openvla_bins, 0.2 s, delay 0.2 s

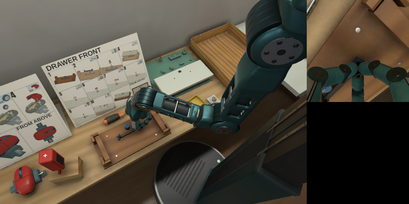R -59 100 870, 3 65 76, 64 57 -51, 4, tips 0 -9 151, 8 5 151, -10 6 152. Base. Camera 831, 3 -53 -85

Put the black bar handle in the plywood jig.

128 128 128 128 128 128 0 129 118 134 141 134 138 113 137 141 128 128 128
